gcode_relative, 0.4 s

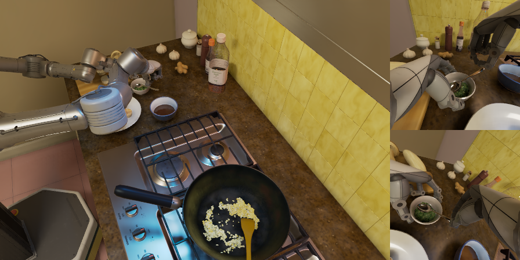R 741 -101 990, 4 4 -100, 92 38 5, 0, tips 19 47 122, 20 60 123, 7 47 74, -11 45 65. L 715 -30 941, 16 -63 -76, -99 -10 -12, 76, tips 11 -5 134, 26 -100 135, 6 -94 135, -11 -47 60. Camera 285 -993 1814, 40 52 -76, 79 -61 1

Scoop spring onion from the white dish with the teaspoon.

T2 G91 G1 X0.0 Y0.0 Z0.0 A0.0 B0.0 C0.0 S61.2
T2 M100 (middle) 1.1 0.1 -0.1
